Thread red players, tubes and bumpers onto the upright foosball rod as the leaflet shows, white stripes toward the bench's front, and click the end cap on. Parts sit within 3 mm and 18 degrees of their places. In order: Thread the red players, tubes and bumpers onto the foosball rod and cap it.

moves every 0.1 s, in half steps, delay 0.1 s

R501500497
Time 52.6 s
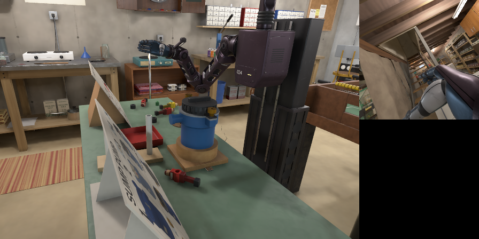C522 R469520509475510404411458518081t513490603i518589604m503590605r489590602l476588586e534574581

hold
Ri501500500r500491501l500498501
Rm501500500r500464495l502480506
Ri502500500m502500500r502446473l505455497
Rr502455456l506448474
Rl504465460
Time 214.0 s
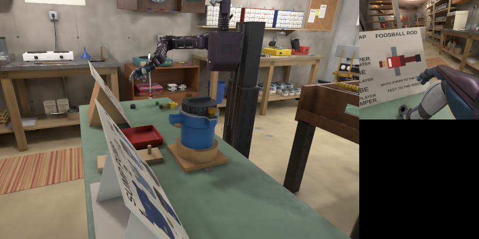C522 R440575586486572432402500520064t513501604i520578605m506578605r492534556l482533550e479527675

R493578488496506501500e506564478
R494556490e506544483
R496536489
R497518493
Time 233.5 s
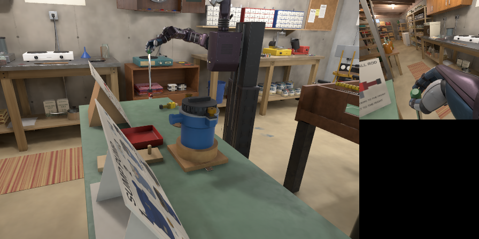C522 R451536642473570435407499538016t512522604i520550606m505551605r492535548l482534544e517513721

hold
R501500497
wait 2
R501502497t503519495i498489496m499490496r500501500l500501499
R501506497t504526490i497486494m499487493
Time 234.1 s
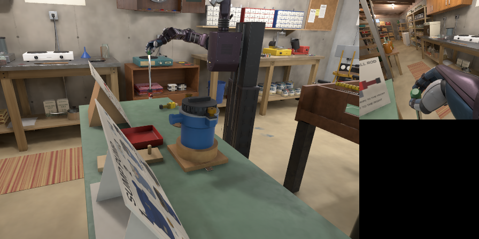C522 R451537642473571435407499538016t512522604i520550606m505551605r492535548l482534544e517513721

R501512497i497485494r500501499
R501516497t503527490m500487494r500501499
R501520497t501526490
R501522497
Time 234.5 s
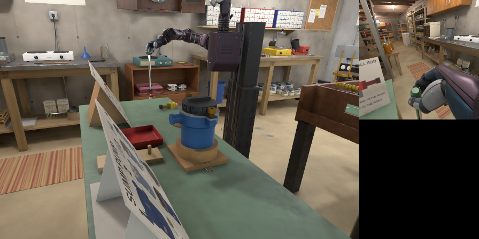C522 R451538642472570434407498538014t515524604i519550606m505550604r492536547l482535543e518514721

R501522497
R500520496t498526490
hold
hold
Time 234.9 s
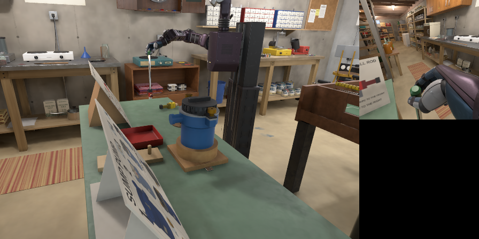C522 R451539642472570434407498538014t516524604i519550606m505551604r492536547l482535543e518515721

Rt496525490
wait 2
R502504499
R502494499t495525490i498486494
R502488499
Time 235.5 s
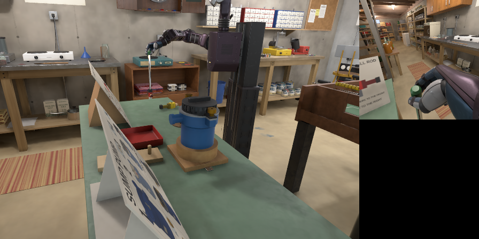C522 R451539642472570435407498538014t515524604i519549606m505551605r492536547l482535543e518515721

R502484499
R502482499
R503482501
Rt500526490i498489495
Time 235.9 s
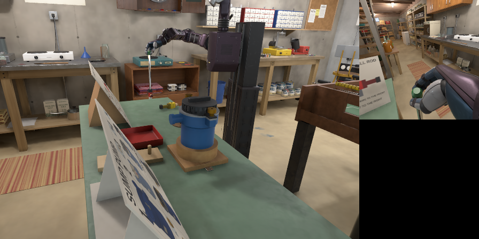C522 R451538641473571435407500538013t511523604i520547605m505551605r492536547l482535543e517514720

hold
hold
Rt501520493i499493497m500489495
Rt500507498i500498499m500496498
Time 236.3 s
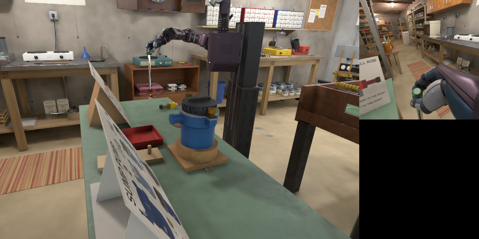C522 R451538641473571435407500538013t510523604i520547605m505551605r492536547l482535543e517514720

Rt500499500i500501500m500501500
Rt500497500i500503500m500503500
Rt501496500i500505500m500505500
Rt502485499i500517499m500517499r500499504l500499503
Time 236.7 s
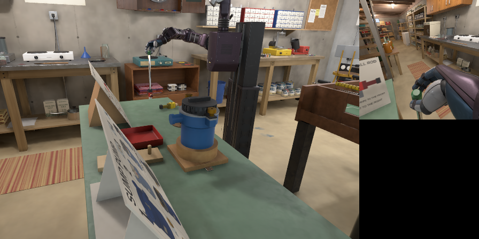C522 R451537642473571435407499538019t510520604i521550605m505554606r492536547l482535543e517514721

Rt503480499i500526499m500520499r500499503
Rt502486500i499523500m500516500r500498506l501498505
Rt501494500i499511500r500500503l500500503
Rr500500503l500500503
